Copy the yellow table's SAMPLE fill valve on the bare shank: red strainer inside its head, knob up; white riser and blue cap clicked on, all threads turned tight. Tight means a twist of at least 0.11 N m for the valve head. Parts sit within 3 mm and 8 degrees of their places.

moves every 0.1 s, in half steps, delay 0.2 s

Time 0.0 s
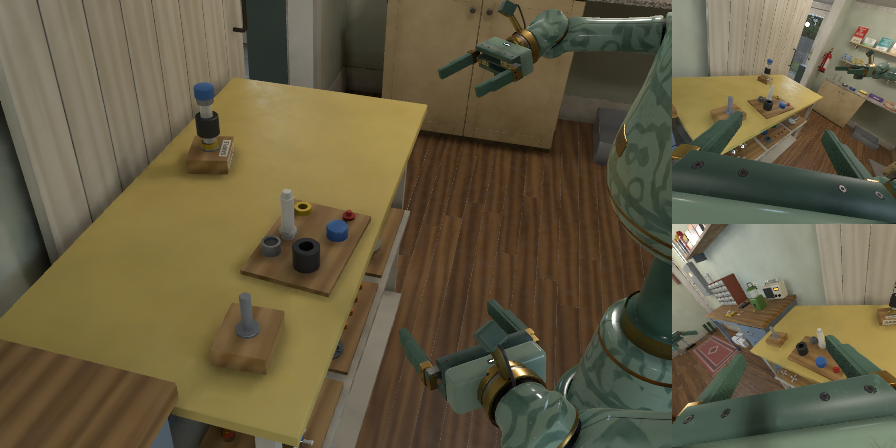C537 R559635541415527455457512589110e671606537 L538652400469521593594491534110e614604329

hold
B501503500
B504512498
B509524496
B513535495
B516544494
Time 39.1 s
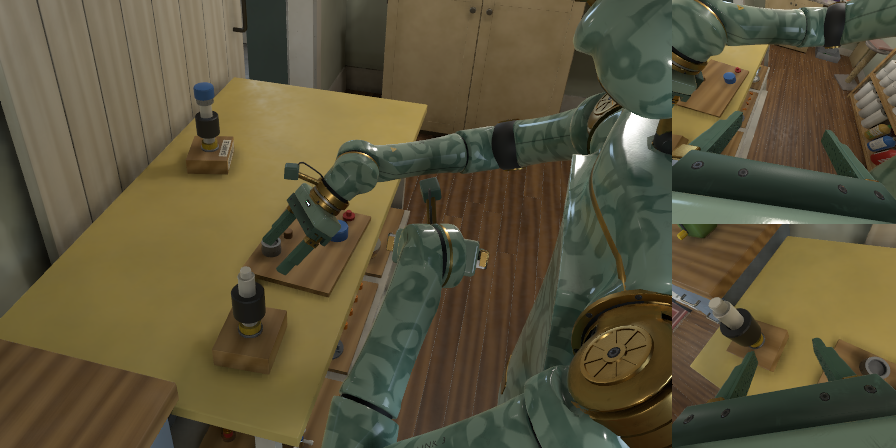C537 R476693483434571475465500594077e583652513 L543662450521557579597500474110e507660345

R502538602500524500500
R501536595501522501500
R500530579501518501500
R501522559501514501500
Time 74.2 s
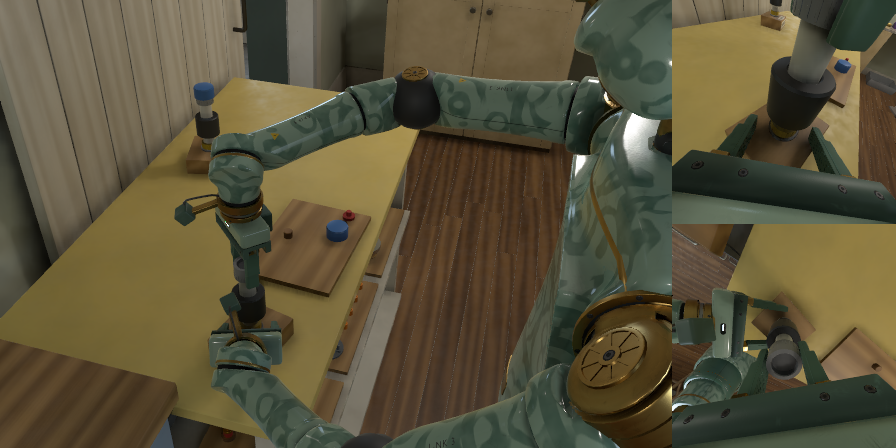C537 R467685458500600499450501587040e533616484 L467714457493548587600500508072e513665355

hold
hold
hold
R499494501 L500510497
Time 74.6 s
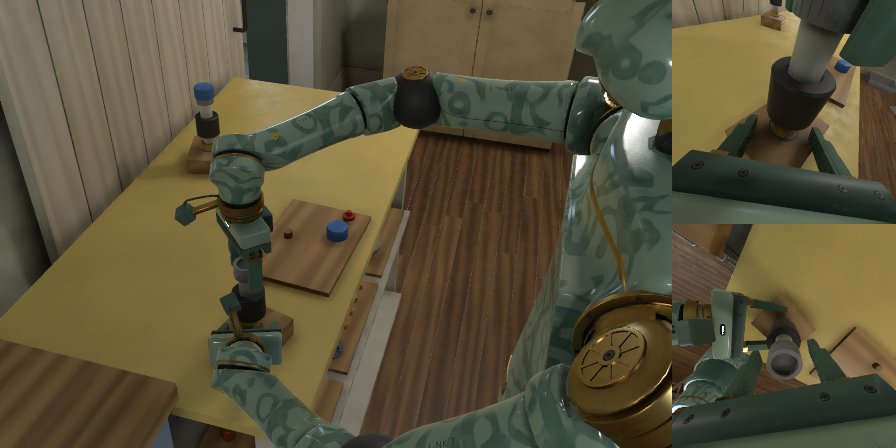C537 R467685458499600500451500587064e533616484 L467714457493548587600500508072e513665355

R497470500499504501500 L500496497
R500444503500506506500 L502480493
R511432520501510507500 L501462480
R524434541500512508500 L504458463
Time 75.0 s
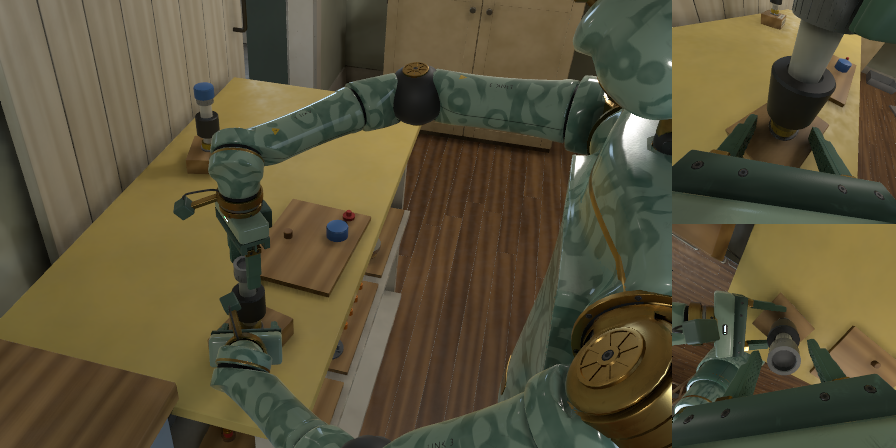C537 R467683458499600500452500588064e533615485 L467714456493549587600500508072e513665354

R539452565498516513500 L508456447
R548478584498520515500 L508456438
R553504593499524517500 L507452434
R555526594499526520500 L507448434500500500500
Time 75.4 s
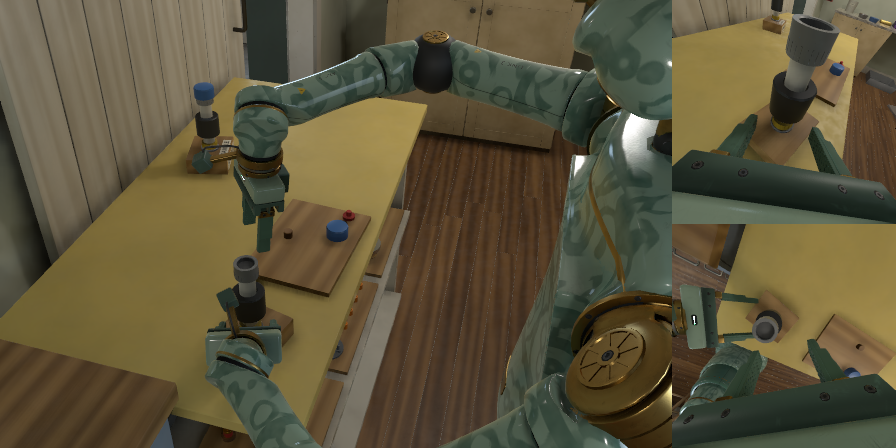C537 R472670468490599500462496592064e540608498 L468704447493550586600500508072e510664342

R553536593499528520500 L507446437
R552538591499528520500 L506442442
R552538591499528520500 L503440445
R552538591501526521500 L503440448e501478448
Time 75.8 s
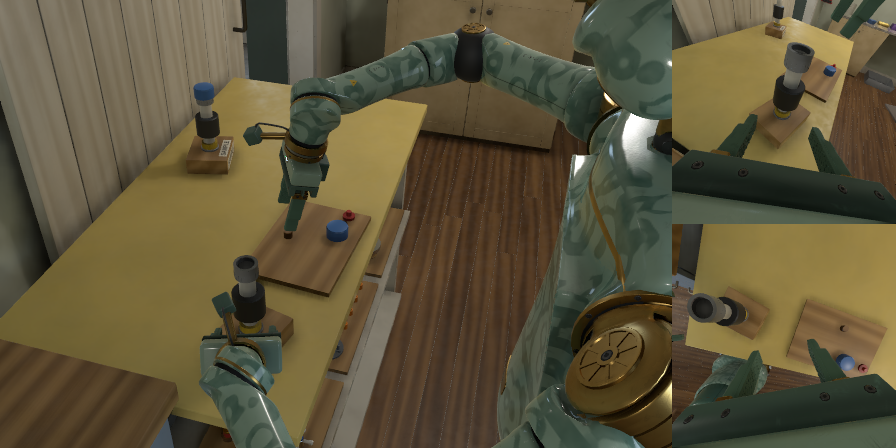C537 R482674486477597503479492598064e559611516 L469695435492550586600501508072e508661325

R552540591501526521500 L505448455
R553542590499526520500 L503460465
R550544590499526520500 L501474477
R550546590501526521500 L500486489
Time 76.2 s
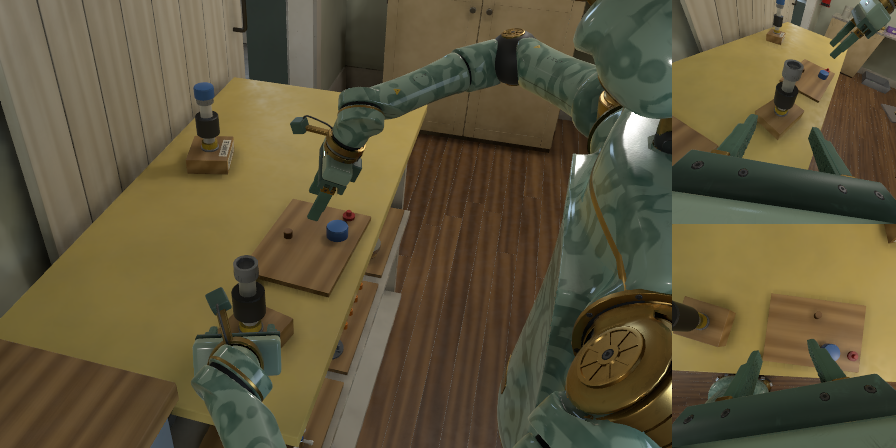C537 R493682505463593509501491600064e579617526 L470683424492550586600501508072e508656313

R552546588501526521500 L502494496
R552546588499526520500
R551546587499526520500
R548546581499524520500
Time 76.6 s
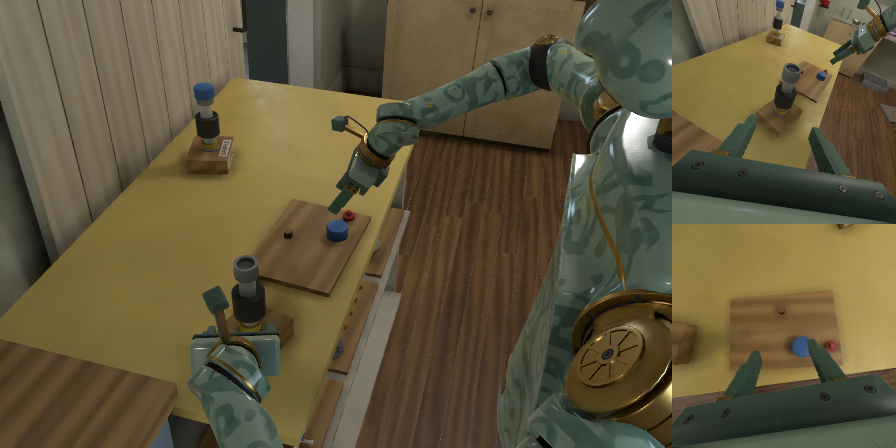C537 R505693527451585518524494597064e597620529 L470679421493550586600500508072e508655310

R541538568501520516500
R533528554501516513500
R520518533500510508500
R512510519501506504500
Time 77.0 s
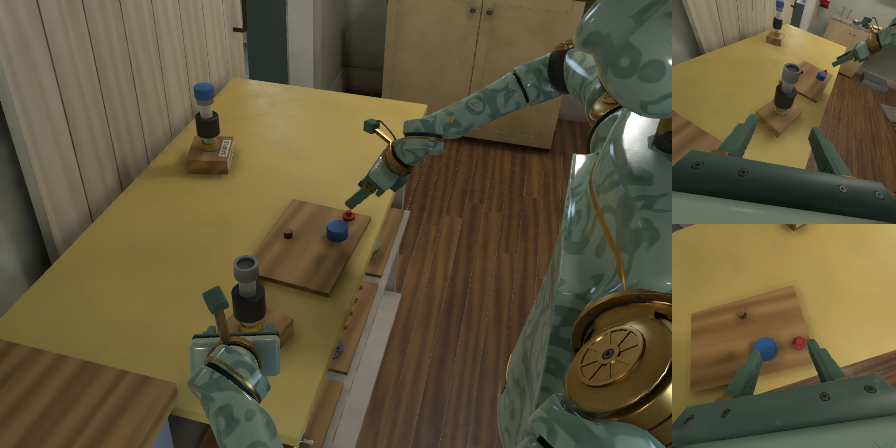C537 R514702543444579526540498592064e607622529 L470679421493550586600500508072e508655310

R504504507501502501500
hold
hold
hold
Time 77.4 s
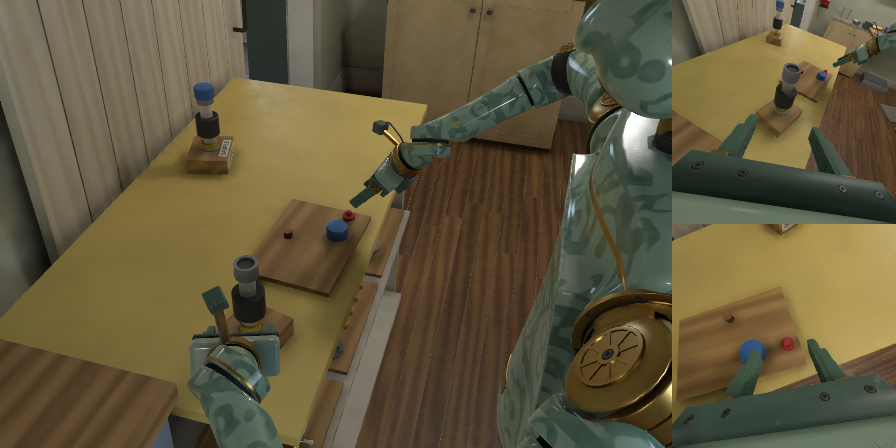C537 R517704546443577528543499590064e609623529 L470679421493550587600500508072e508655310

hold
hold
R501498499
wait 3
R491516503500500500467
R483532508
R478542509
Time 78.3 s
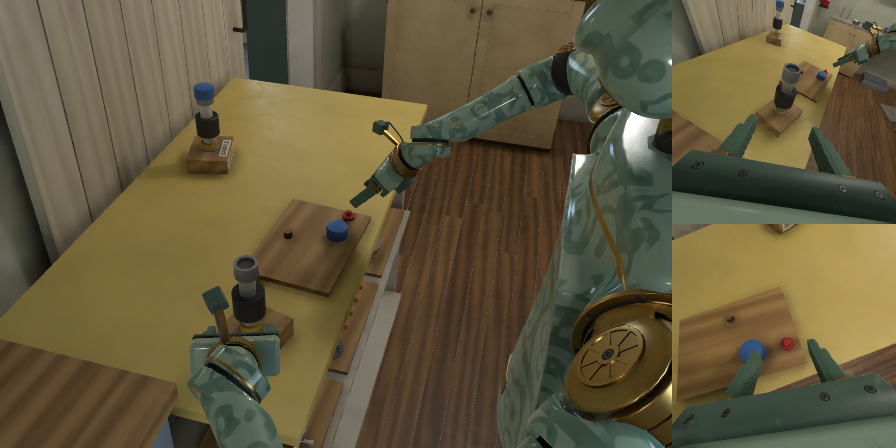C537 R517704546443577528543499590064e609623529 L470679421493550587600500508072e508655310

R480544511499500501500e465524494
R481540509
R486532508
R491520505 L500498500
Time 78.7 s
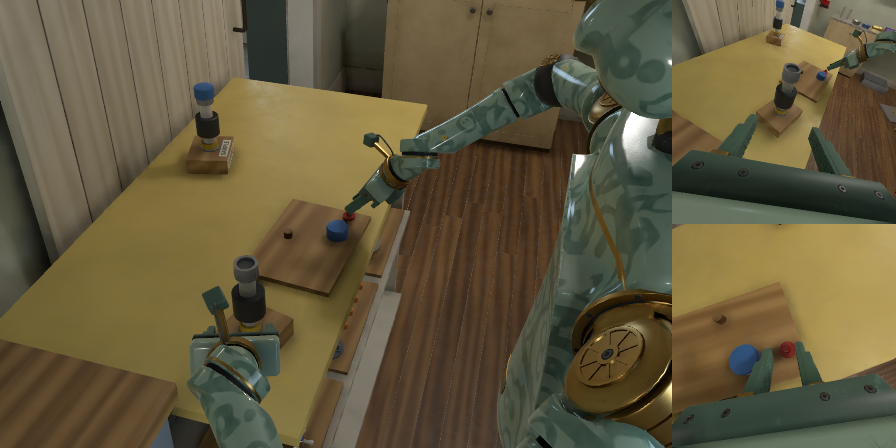C537 R512714549442577527543500590031e602628528 L470679421493550586600500508072e508655310

R496510501
hold
R500500500
hold
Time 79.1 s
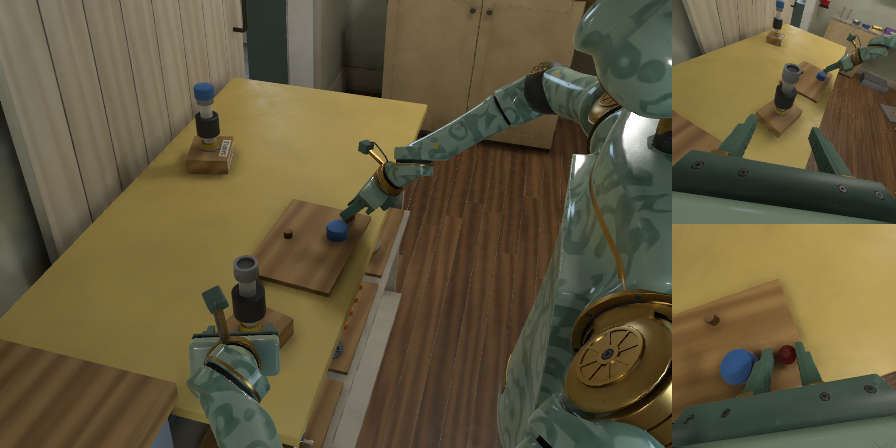C537 R510718550442577527543500590031e598631527 L470679421493550586600500508072e508655310

hold
hold
R501498499500500500469
hold
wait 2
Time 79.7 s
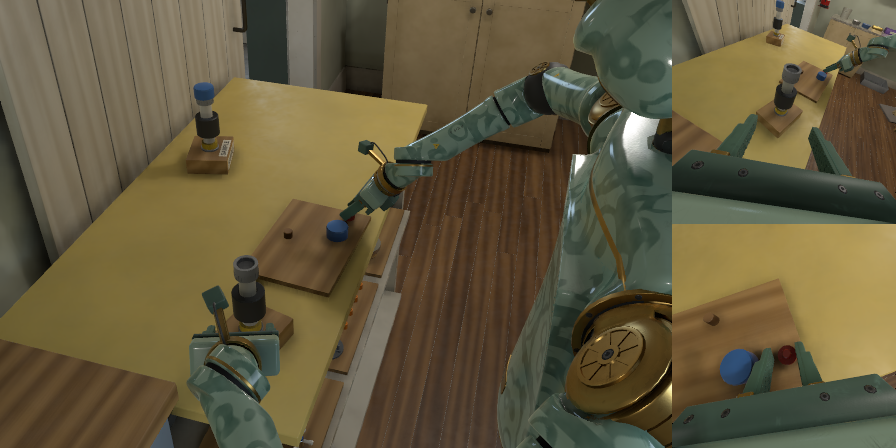C537 R510718550442577527543500590022e598631526 L470679421493550587600500508072e508655310

R499486499501496501500
R499462496501492501500
R494442481500488500500
R483436456499484499500
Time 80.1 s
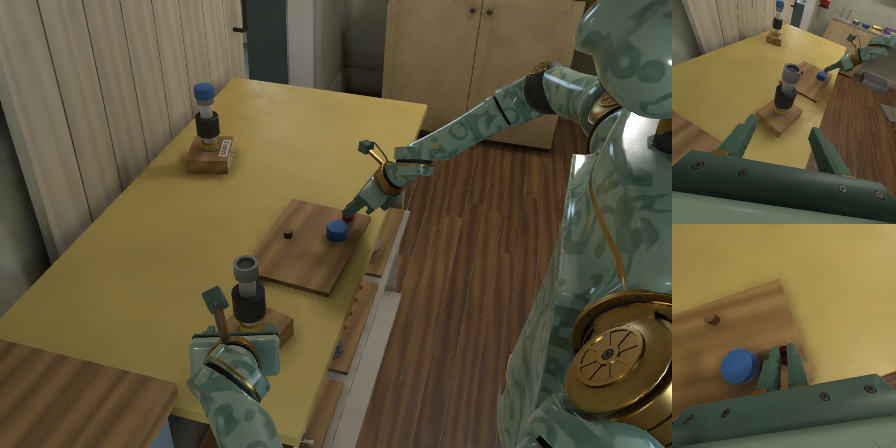C537 R510717549442577527543500590010e599631527 L470679421493550587600500508072e508655310

R474440434500482500500
R468444418500480500500
R465444410499478501500e487480504
R465444407499478501500
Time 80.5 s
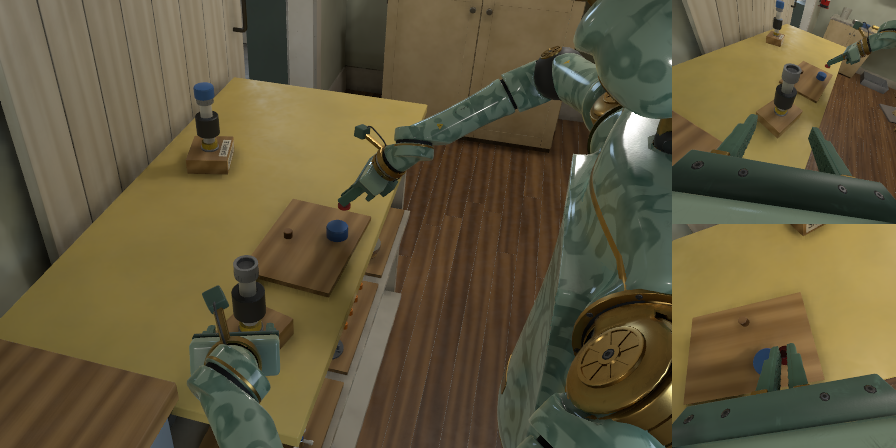C537 R507704541439577521532500595010e602625528 L470679421493550587600500508072e508655310

R464446405500480500500
R464446405499480499500
R464446408499480499500
R464448405500478500500
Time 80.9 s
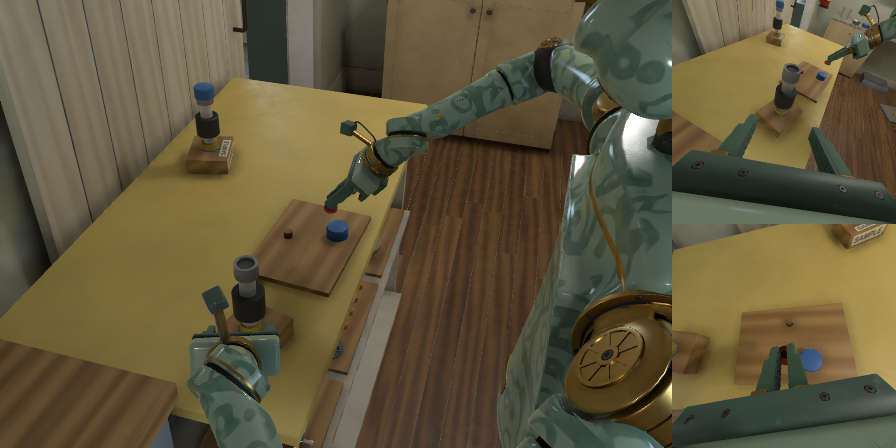C537 R500694524437576512519500598010e599621529 L470679421493550587600500508072e508655310

R464450405500478500500
R464452402500478500500e449488492
R464454402500476500500
R464456402499474501500
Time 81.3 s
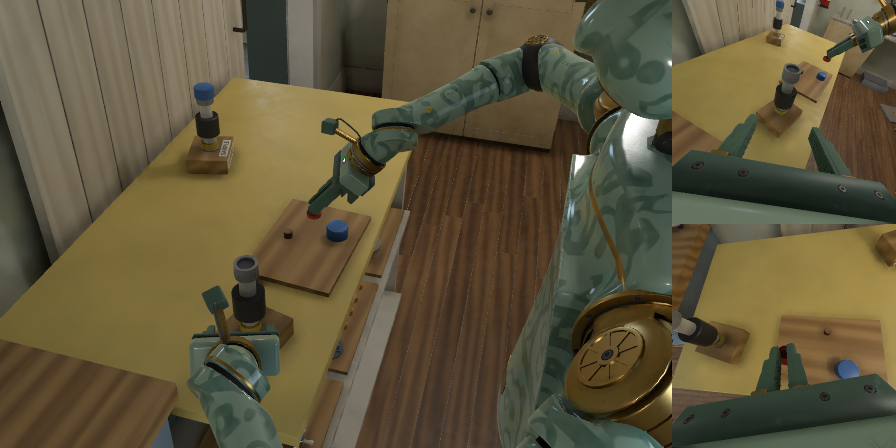C537 R492681502436577501502500600010e591620528 L470679421493550586600500508072e508655310

R465458401499474501500
R465458401500476500500
R467466408500478500500e437486476
R472478420500480500500
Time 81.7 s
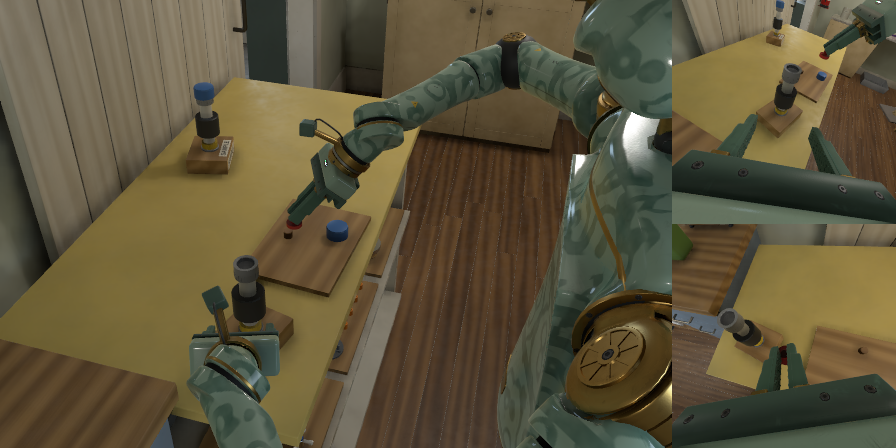C537 R484672481436576489483500599010e579618525 L470679421493550586600500508072e508655310

R478490438500484500500
R487500460499488501500
R494502479499494501500
hold
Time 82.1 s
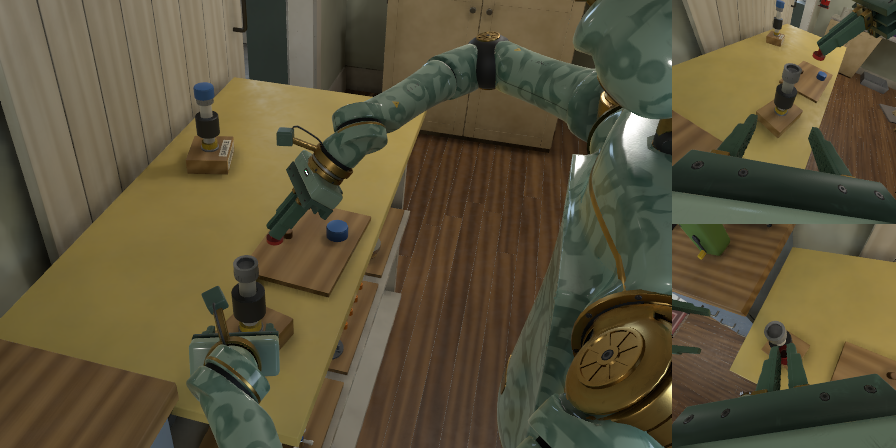C537 R478667464439577481469500595010e566616520 L470679421493550587600500508072e508655310

hold
hold
hold
hold
hold
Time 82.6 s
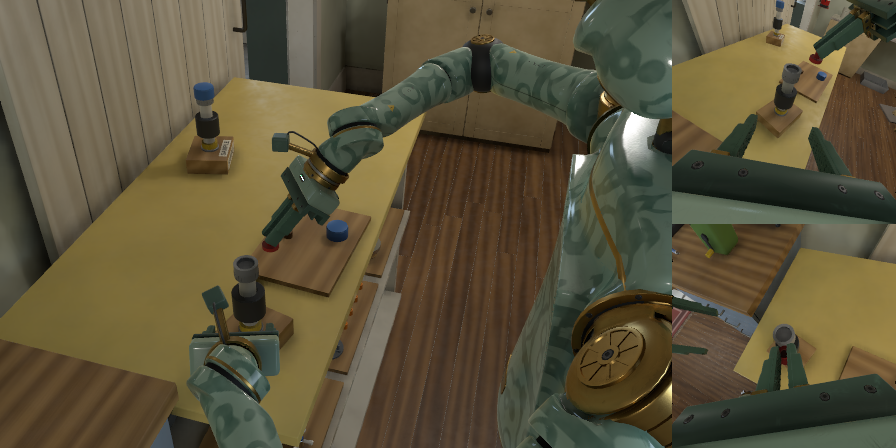C537 R477668461439576479467500594010e565617519 L470679421493550587600500508072e508655310

R482508492
R462514486
R454518483
R459516486
R475518491
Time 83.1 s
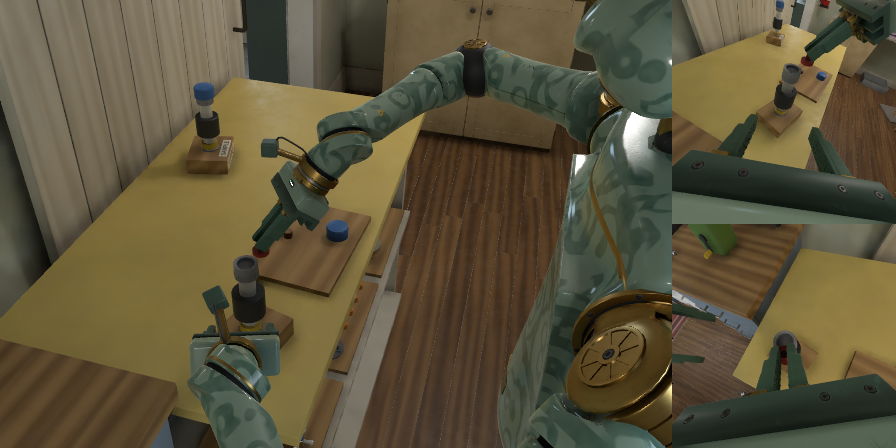C537 R473669459439577478467500594010e561618517 L470679421493550586600501508072e508655310

R490518495
R499518499500500500500
R500516500
hold
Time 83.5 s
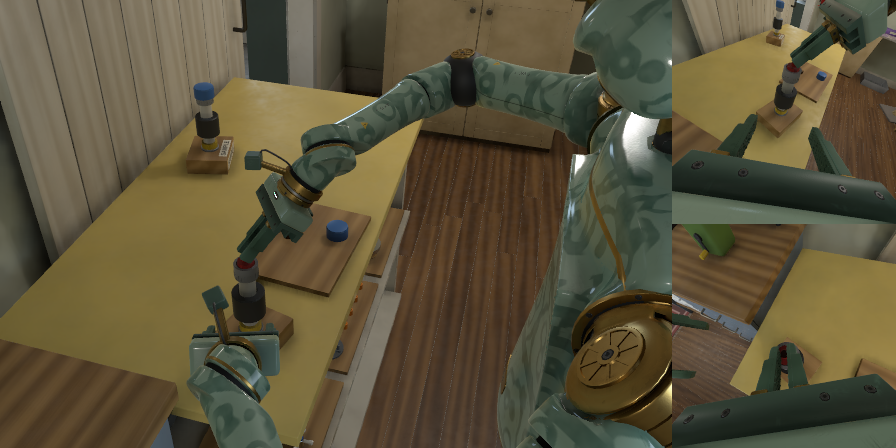C537 R467674457439576479467500594010e556621513 L470679421493550586600500508072e508655310

hold
hold
R501504499500500500540
R501504499500500500540
R500500500500500500535
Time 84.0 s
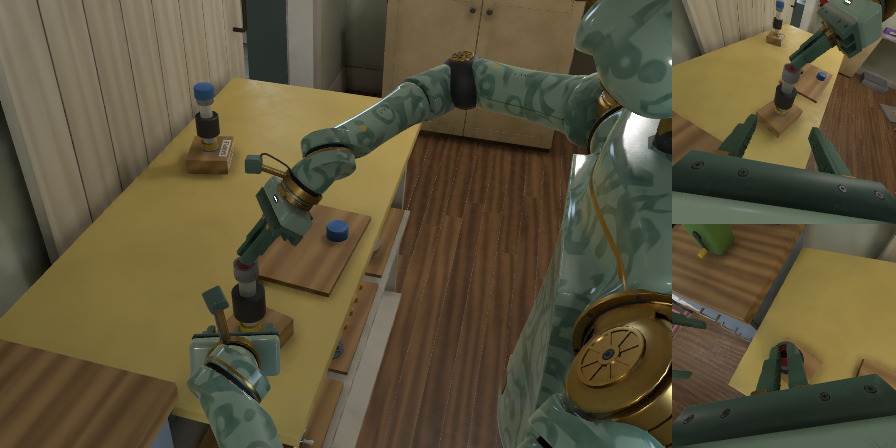C537 R466675457439576478467500594010e556622513 L470679421493550587600501508072e508655310

hold
hold
hold
hold
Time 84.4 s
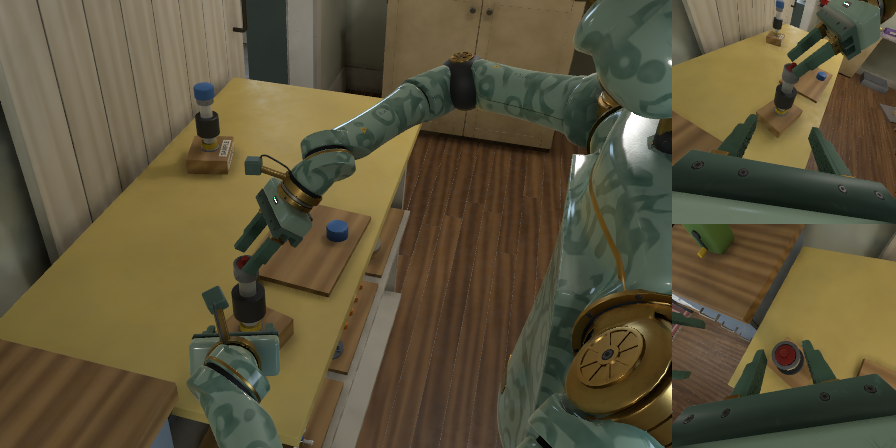C537 R466676457439576478467500594050e556622513 L470679421493550587600500508072e508655310

hold
R504494502
R508484503500502500500
R519468509500506500500
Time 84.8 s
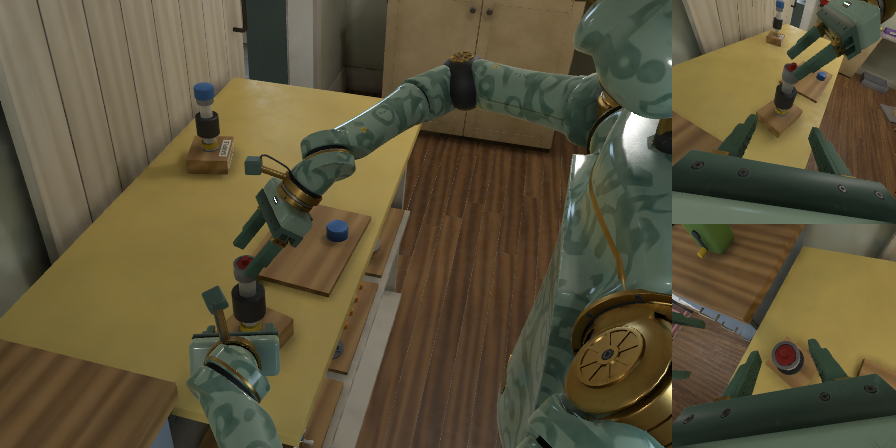C537 R467676457439576478467500594066e556622513 L470679421493550587600500508072e508655310

R535454517501510501500
R548466537500512503500e544476533
R551498564499514501500
R549524585499514501500
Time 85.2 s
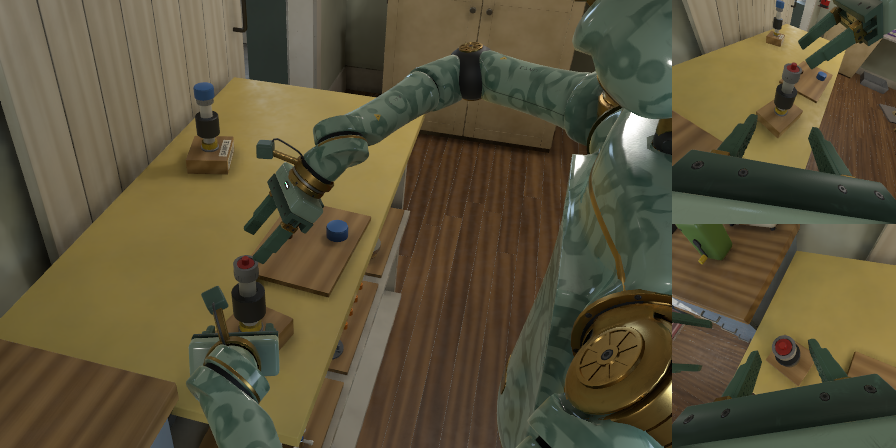C537 R472669460437576482472500596066e560619516 L470679421493550587600500508072e508655310

R547538592500514500500
R547542592501514501500
R546542591500514503500
R546544591500516503500
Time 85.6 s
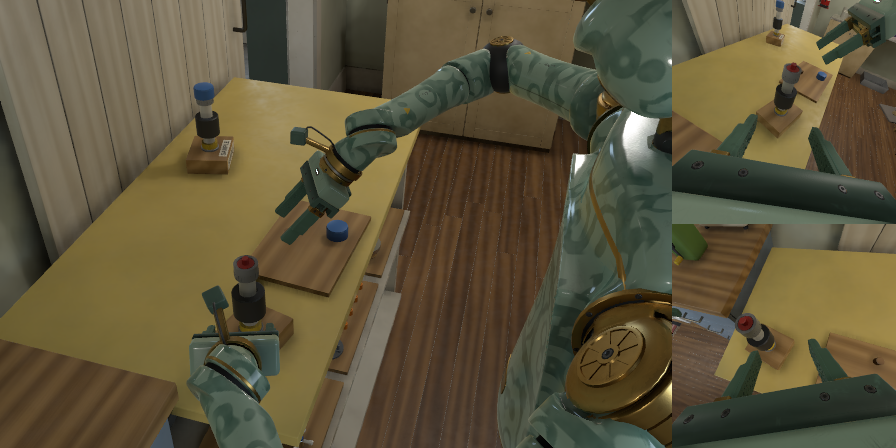C537 R482674478435575488482500598066e575619524 L470679421493550587600500508072e508655310

R546548591501516501500e562502514
R545550589501516501500
R543552588500518503500
R544554585500518503500
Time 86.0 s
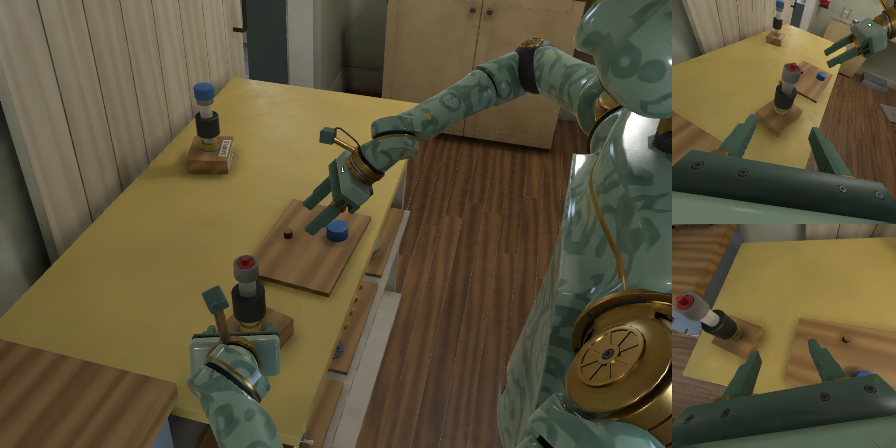C537 R492684497433574496493499600066e590621528 L470679421493550587600500508072e508655310

R544556585500518503500
R544556582500516503500
R544554582500516503500
R538546574500516503500
